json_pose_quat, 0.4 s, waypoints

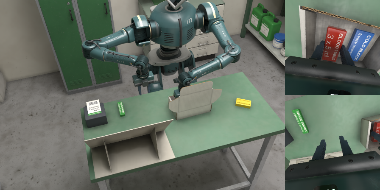R 333 -279 983, 0 0 -100, -1 100 0, 40. L 399 -66 867, -1 0 -100, -1 100 0, 45. Base. Camera 1485 -531 2122, -70 14 -70, 26 96 -6
{"right": {"position": [0.333, -0.279, 0.983], "rotation": [0.002, -0.003, 1.000, 0.002], "gripper": 0.040}, "left": {"position": [0.399, -0.066, 0.867], "rotation": [0.006, 0.003, -1.000, 0.001], "gripper": 0.045}, "base": [0.000, 0.000, 0.000]}

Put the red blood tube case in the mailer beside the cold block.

{"left": {"position": [0.399, -0.066, 0.844], "rotation": [0.005, 0.003, -1.000, 0.002], "gripper": 0.042}}
